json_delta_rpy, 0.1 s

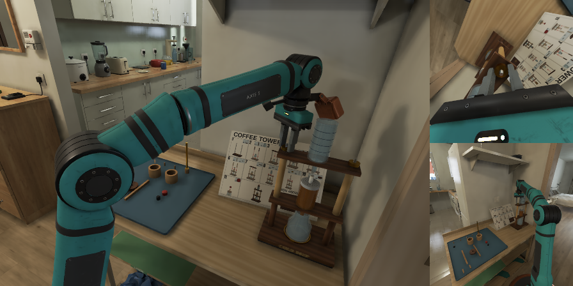R 425 -566 362, 0 0 -100, 91 42 0, 29. Base. Camera -217 -338 676, 90 -1 -44, 1 -100 4

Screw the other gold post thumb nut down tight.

{"arm": {"grip": 0.40}}
